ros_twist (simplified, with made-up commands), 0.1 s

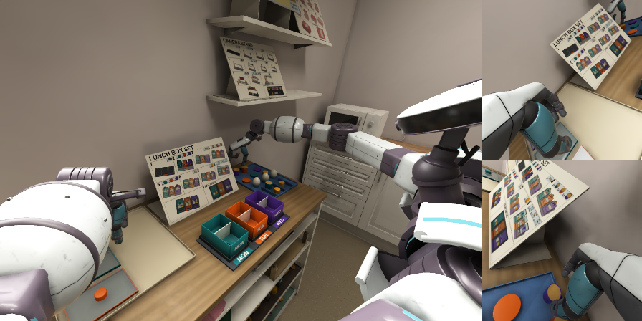R 966 -324 84, -2 -1 -100, 74 67 -2, 35, tips 21 20 154, 22 97 154, 8 54 93. L 754 410 156, 0 0 -100, -92 39 0, 44, tips 22 -26 153, 34 -90 155, 9 -90 154. Base. Camera 178 552 628, 60 -69 -41, -73 -68 7

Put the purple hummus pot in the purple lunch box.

right_twist: {linear: {x: 0.002, y: 0.001, z: -0.089}, angular: {x: 0.00, y: -0.01, z: 0.09}}
right_gripper: {position: 0.035}
right_thumb: {thumb_x: 0.000, thumb_y: 0.000, thumb_z: 0.000}
right_index: {index_x: 0.000, index_y: 0.000, index_z: 0.000}
right_middle: {middle_x: 0.000, middle_y: 0.000, middle_z: 0.000}
left_twist: {linear: {x: 0.000, y: 0.000, z: 0.000}, angular: {x: 0.00, y: 0.00, z: 0.00}}
left_gripper: {position: 0.044}
left_thumb: {thumb_x: 0.000, thumb_y: 0.000, thumb_z: 0.000}
left_index: {index_x: 0.000, index_y: 0.000, index_z: 0.000}
left_middle: {middle_x: 0.000, middle_y: 0.000, middle_z: 0.000}
cmd_vel: {linear: {x: 0.000, y: 0.000}, angular: {z: 0.00}}
